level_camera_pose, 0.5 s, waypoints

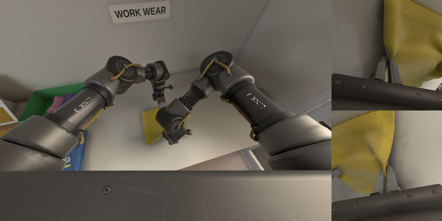R 18 617 254, -10 93 35, 24 36 -90, 5. L -31 622 443, 7 96 -28, 24 -29 -93, 7. Base. Head 0 56. Camera 669, 0 83 56, 100 0 0
R504654314490593535524536410005 L492655361507596472524471407007 B500500500 E500500

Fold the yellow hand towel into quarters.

R505644314490593536524537410000 L492644362509595469524467409006
